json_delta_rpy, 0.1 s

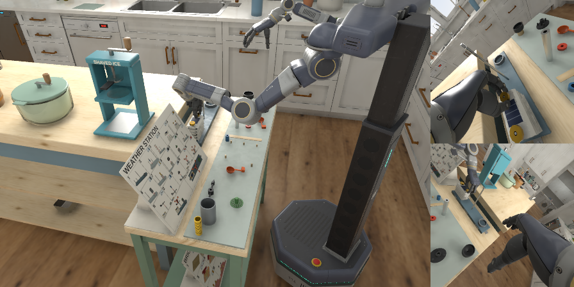R 585 -116 1117, 10 14 -99, 57 80 17, 96, tips 15 -12 123, 21 106 124, 4 106 125, -13 107 122, -28 104 102. L 590 318 916, 0 0 -100, -50 86 0, 17, tips 17 -30 124, 24 -63 126, 6 -62 124, -10 -41 57, -22 -41 51. Base. Camera -356 1167 1705, 56 -57 -61, -73 -69 -2

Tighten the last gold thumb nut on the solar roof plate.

{"left": {"grip": 0.02, "ring": {"ring_x": 0.4, "ring_y": -1.7, "ring_z": -0.8}}}
